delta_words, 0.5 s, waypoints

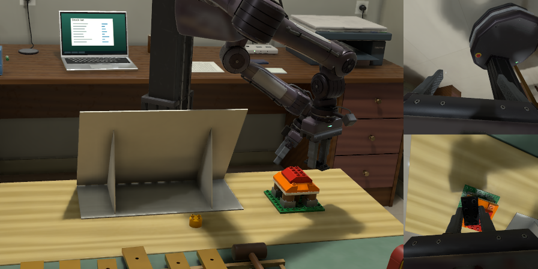R 342 599 1484, 0 100 0, -78 0 -63, 31. L 335 829 2084, -50 87 -1, -17 -10 -98, 110. Base. Camera 1472, 2 34 94, 100 -6 0

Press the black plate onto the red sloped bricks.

R left 41 down 11 away 26 cw 24 close 30 L right 1 B500500500
